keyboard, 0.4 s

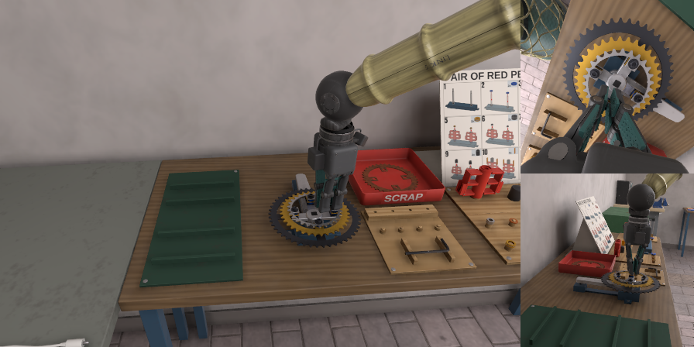R 136 463 602, 0 100 0, -31 0 95, 8. Camera 558, -1 55 84, 100 2 0

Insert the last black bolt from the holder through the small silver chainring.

> s2 q7 z15
